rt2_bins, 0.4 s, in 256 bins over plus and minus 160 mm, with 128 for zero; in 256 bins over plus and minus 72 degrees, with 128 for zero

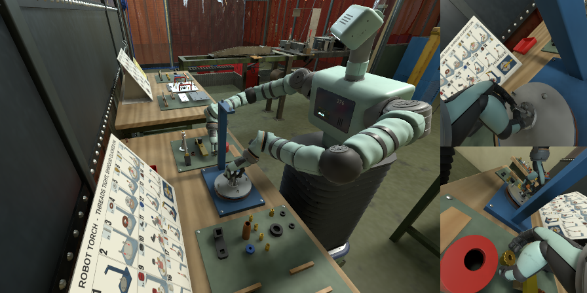R 519 -261 24, 0 0 -100, 33 94 0, 37, tips 13 14 104, 20 64 105, 5 64 105. L 526 6 65, 5 -5 -100, -100 0 -5, 2, tips 15 -28 91, 16 -46 92, 5 -38 53. Base. Camera 781 569 624, -28 -79 -55, -95 32 1

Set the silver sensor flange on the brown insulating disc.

0 128 128 128 128 128 128 138 128 128 128 128 128 128 128 128 128 128 128 126 128 128 128 255 128 128 128 128 128 128 128 128 128 128 128 128
